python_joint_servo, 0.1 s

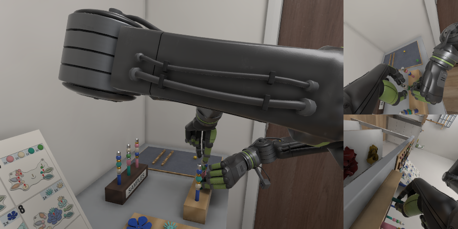R joints 70 -1 -101 56 -14 36 4, 482 248 70, 46 81 -37, -87 50 0, 0, tips 16 36 124, 17 56 126, 7 45 63, -10 43 56, -22 42 51. L joints 109 63 -116 120 61 -57 62, 481 250 155, -1 0 -100, -100 10 1, 20, tips 15 -29 124, 24 -64 126, 7 -65 125, -10 -41 66, -21 -39 59. Torso joints 471. Base. Camera -65 479 404, 95 -22 -21, -22 -97 3
right.servo_j([1.219, -0.024, -1.757, 0.984, -0.250, 0.626, 0.068])
right.gripper.move(0.000)
right.move_thumb(0.016, 0.036, 0.124)
right.move_index(0.017, 0.056, 0.126)
right.move_middle(0.007, 0.045, 0.063)
right.move_ring(-0.010, 0.043, 0.056)
right.move_little(-0.022, 0.042, 0.051)
left.servo_j([1.905, 1.094, -2.028, 2.086, 1.058, -0.992, 1.080])
left.gripper.move(0.020)
left.move_thumb(0.015, -0.029, 0.124)
left.move_index(0.024, -0.064, 0.126)
left.move_middle(0.007, -0.065, 0.125)
left.move_ring(-0.010, -0.041, 0.066)
left.move_little(-0.021, -0.039, 0.059)
torso.move(0.471)
base.move(0.000, 0.000, 0.000)

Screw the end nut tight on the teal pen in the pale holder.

right.servo_j([1.218, -0.024, -1.757, 0.982, -0.250, 0.628, 0.066])
right.move_thumb(0.017, 0.049, 0.120)
right.move_index(0.018, 0.042, 0.120)
left.servo_j([1.874, 0.965, -1.995, 2.103, 0.969, -1.300, 1.586])
left.move_thumb(0.015, -0.030, 0.124)
left.move_index(0.024, -0.065, 0.125)
left.move_ring(-0.010, -0.040, 0.066)
